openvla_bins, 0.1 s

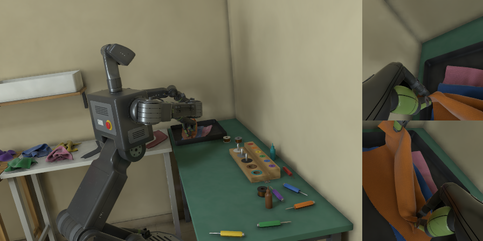R 55 88 1908, 10 95 31, 90 -22 37, 0, tips 15 37 125, 17 51 126, 6 44 65, -10 41 58, -21 41 52. L 78 -38 2046, 21 93 29, -84 32 -44, 0, tips 16 -39 125, 19 -52 126, 6 -45 62, -10 -43 56, -22 -42 51. Base. Camera 663, -12 -95 -29

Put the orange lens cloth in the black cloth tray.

128 127 127 128 128 128 0 128 128 128 128 128 128 128 129 127 128 129 127 128 128 128 128 128 128 128 128 128 0 128 128 128 128 128 128 128 128 128 128 128 128 128 128 128 128 128 128
